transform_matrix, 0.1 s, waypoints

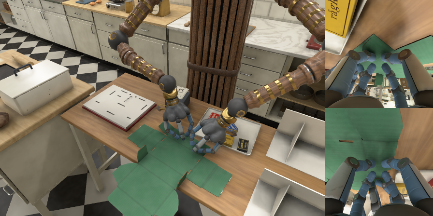R 598 24 27, 16 34 -93, -54 82 21, 30, tips 0 -25 179, 23 0 178, 0 25 179, -25 0 179. L 648 120 31, 24 -48 -85, 28 87 -41, 26, tips 0 21 176, 21 -2 177, 0 -25 179, -24 0 179. Base. Camera 1333 275 863, -69 -33 -65, -41 91 -3
right matrix: -0.827 -0.538 0.164 0.598 -0.464 0.818 0.341 0.024 -0.318 0.206 -0.926 0.027; gripper: 0.030; thumb: 0.000 -0.025 0.179; index: 0.023 0.000 0.178; middle: 0.000 0.025 0.179; ring: -0.025 0.000 0.179
left matrix: -0.931 0.278 0.237 0.648 0.139 0.869 -0.475 0.120 -0.338 -0.410 -0.847 0.031; gripper: 0.026; thumb: 0.000 0.021 0.176; index: 0.021 -0.002 0.177; middle: 0.000 -0.025 0.179; ring: -0.024 0.000 0.179
base: 0.000 0.000 0.000

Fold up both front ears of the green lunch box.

right matrix: -0.827 -0.538 0.165 0.598 -0.467 0.820 0.332 0.024 -0.314 0.198 -0.929 0.037; gripper: 0.039; thumb: 0.000 -0.033 0.182; index: 0.050 0.002 0.187
left matrix: -0.933 0.275 0.231 0.647 0.135 0.865 -0.483 0.118 -0.332 -0.420 -0.845 0.021; gripper: 0.034; thumb: 0.000 0.029 0.180; index: 0.027 0.003 0.180
